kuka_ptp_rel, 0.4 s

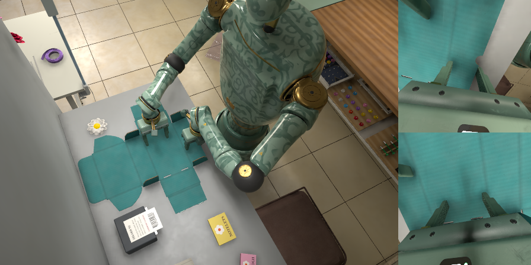R joints 46 8 -41 90 85 -127 7, 491 -31 17, 2 25 -97, 100 -9 0, 78. L joints 88 24 -107 119 93 -92 32, 369 67 19, 9 1 -100, -99 9 -8, 55. Torso joints 290. Base. Camera 688 478 1117, -30 -36 -88, -85 51 8

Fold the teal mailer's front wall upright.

R: PTP_REL {A1 0.05, A2 -0.03, A3 0.05, A4 -0.24, A5 -0.06, A6 0.14, A7 -0.22}
R: GRIP(78.6)
L: PTP_REL {A1 3.89, A2 0.07, A3 2.29, A4 -1.59, A5 5.96, A6 -1.02, A7 -2.80}
L: GRIP(53.1)
SET_base({forward -0.3, left 0.1, turn_left 0.04})
